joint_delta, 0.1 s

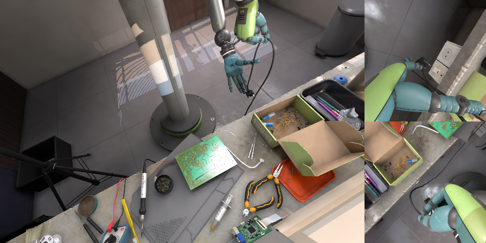R joints 66 -1 -108 89 46 -72 -157, 429 161 792, 33 65 -68, 7 -74 -67, 0, tips 16 42 124, 17 51 126, 7 45 63, -10 43 56, -22 42 51. L joints -11 22 -37 71 -101 -8 -81, 391 149 582, 81 -58 -3, -14 -25 96, 96, tips 87 14 97, 23 -120 117, 7 -154 102, -5 -144 98, -47 -115 92. Camera 651 -344 1150, -48 25 -84, 68 71 -18

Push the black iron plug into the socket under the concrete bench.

Rt504531484i506469483m500500500r500499500l500500500 Lt500500501i500500500m497501501r503500499
